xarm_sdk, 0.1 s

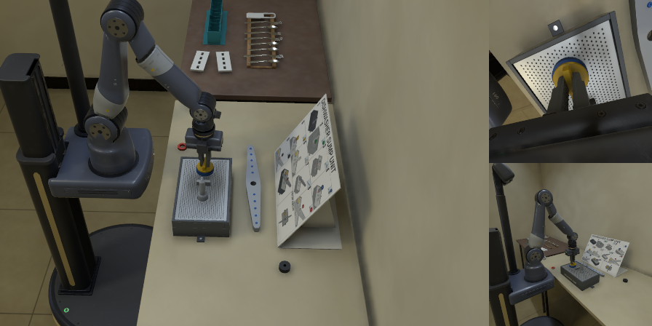R 363 -32 102, 0 0 -100, 99 -11 0, 9. Base. Camera 482 -1328 1332, 0 73 -69, 100 1 2
arm.set_servo_cartesian([362.7, -32.0, 101.7, -180.0, -0.1, 83.7])
arm.set_gripper_position(71)
base.move(0.0, 0.0, 0.0)

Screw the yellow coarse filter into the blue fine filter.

arm.set_servo_cartesian([362.0, -31.9, 101.6, -180.0, -0.1, 56.2])
arm.set_gripper_position(61)
base.move(-0.1, 0.0, 0.0)
